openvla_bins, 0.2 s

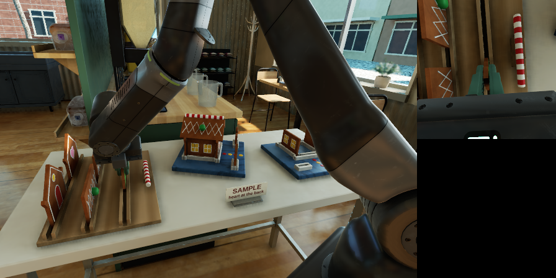R -245 90 657, -17 65 74, 95 -9 30, 8. Base. Camera 429, 4 -91 -41

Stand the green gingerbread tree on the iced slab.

129 114 122 128 128 128 16 128 128 128
